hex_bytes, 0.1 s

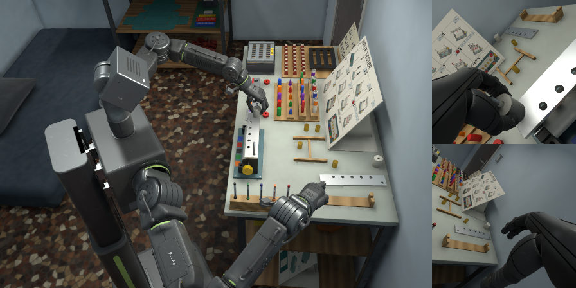R 194 898 617, 22 94 26, 60 -34 72, 71, tips 13 -3 105, 20 81 105, 5 81 106, -8 34 56, -18 33 50. L 87 1051 1170, 0 100 -3, -96 1 29, 23, tips 14 -22 104, 21 -57 105, 5 -57 105, -9 -36 47, -18 -35 43. Base. Camera 1190, -5 72 69, 100 7 0

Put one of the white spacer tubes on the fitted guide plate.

8008008008008008001B98008008008008008008008008008008008008008008008017FF7F9800800800DEE7F386081A80C7C680D8007D380D800800800800800800800800800
